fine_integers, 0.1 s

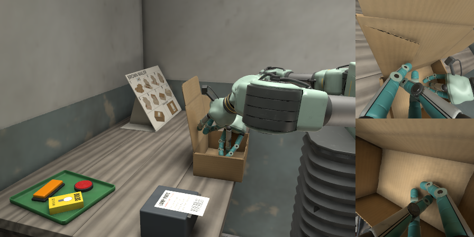R 484 -71 849, 25 45 -86, -27 -82 -50, 29, tips 0 34 130, 13 15 152, -13 6 154. L 546 8 977, 60 -51 -62, 4 -75 66, 28, tips 0 -34 129, 10 -11 154, -15 -8 156. Base. Camera 381 945 1286, 26 -92 -29, -96 -27 0
48419,-7141,84851,-25864,4553,-2375,2923,0,3396,12976,1347,1460,15161,-1266,604,15417,54646,760,97682,23337,3364,7586,2792,0,-3375,12950,986,-1076,15429,-1546,-827,15587,0,0,0

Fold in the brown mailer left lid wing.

48201,-7139,83650,-25939,4678,-2192,4949,0,3345,13018,1545,2809,15414,-2723,1630,15729,54971,733,97658,23338,3409,7673,2805,0,-3385,12941,1160,-867,15451,-1569,-785,15578,3,8,0
